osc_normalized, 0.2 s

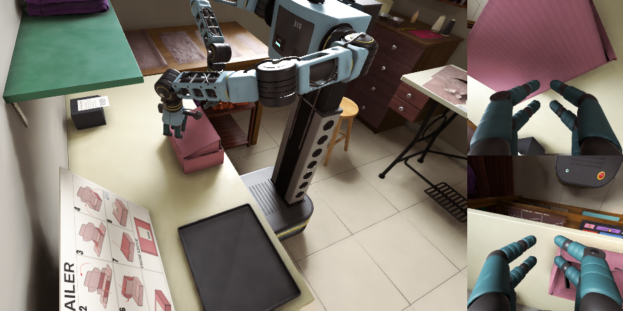R 358 -150 899, 17 -13 -98, -15 98 -16, 26, tips 19 -20 131, 19 21 131, -19 22 131, -19 -21 131. L 531 7 914, -7 -24 -97, 57 79 -24, 14, tips 19 15 131, 19 -15 131, -19 -15 131, -19 15 131. Base. Camera 690 719 1517, -35 -62 -71, -90 42 7

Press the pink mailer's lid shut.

[0.174, -0.187, 0.003, -0.167, -0.170, 0.207, 0.57, 0.000, -0.026, 0.009, 0.000, 0.035, 0.012, 0.000, 0.023, 0.012, 0.000, -0.029, 0.012, -0.130, 0.012, 0.029, 0.079, -0.080, -0.410, 0.74, 0.000, 0.000, 0.000, 0.000, 0.000, 0.000, 0.000, 0.000, 0.000, 0.000, 0.000, 0.000, 0.000, 0.000, 0.000]
